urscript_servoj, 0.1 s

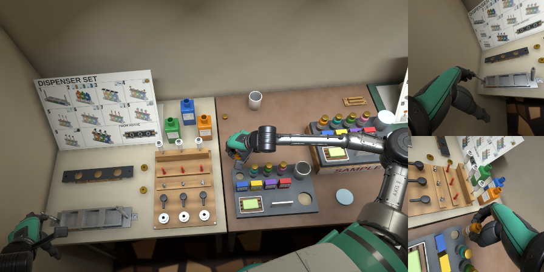R joints 101 71 -105 119 67 -58 43, 472 -238 121, -12 -4 -99, 97 22 -12, 21, tips 15 30 124, 23 64 125, 6 67 125, -10 43 56, -22 42 51. L joints 75 76 -58 106 71 -70 29, 533 357 240, 1 0 -100, -100 0 -1, 96, tips 15 12 123, 21 -106 124, 4 -106 125, -13 -107 122, -28 -104 102. Torso joints 271. Base. Camera 133 65 1056, 44 -24 -87, -55 -83 -6
servoj([1.7682, 1.2472, -1.8291, 2.0834, 1.1619, -1.0068, 0.7428]) # right
rq_move(200) # right
set_thumb([0.015, 0.030, 0.124]) # right
set_index([0.023, 0.064, 0.125]) # right
set_middle([0.006, 0.067, 0.125]) # right
set_ring([-0.010, 0.043, 0.056]) # right
set_little([-0.022, 0.042, 0.051]) # right
servoj([1.3142, 1.3243, -1.0048, 1.8452, 1.2404, -1.2291, 0.5113]) # left
rq_move(0) # left
set_thumb([0.015, 0.012, 0.123]) # left
set_index([0.021, -0.106, 0.124]) # left
set_middle([0.004, -0.106, 0.125]) # left
set_ring([-0.013, -0.107, 0.122]) # left
set_little([-0.028, -0.104, 0.102]) # left
set_torso([0.271])
set_base([0.000, 0.000, 0.0000])

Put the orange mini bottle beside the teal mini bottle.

servoj([1.7356, 1.2587, -1.8410, 2.1309, 1.1322, -0.9858, 0.7526]) # right
rq_move(239) # right
set_thumb([0.015, 0.040, 0.122]) # right
set_index([0.023, 0.060, 0.124]) # right
set_middle([0.006, 0.059, 0.123]) # right
set_ring([-0.011, 0.042, 0.056]) # right
servoj([1.3146, 1.3236, -1.0048, 1.8452, 1.2395, -1.2294, 0.5117]) # left
